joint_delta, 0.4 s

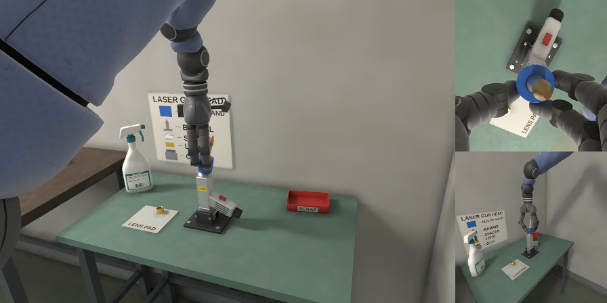R joints -25 138 12 117 -50 28 -32, 650 -466 195, 1 1 -100, -100 8 -1, 19, tips 0 -22 175, 15 29 179, -15 9 172. Torso joints 438. Base. Camera -152 -473 525, 93 -7 -36, -10 -99 -6

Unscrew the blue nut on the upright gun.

R509539456503556513063485t500514495i500480493m500502502 B500500500
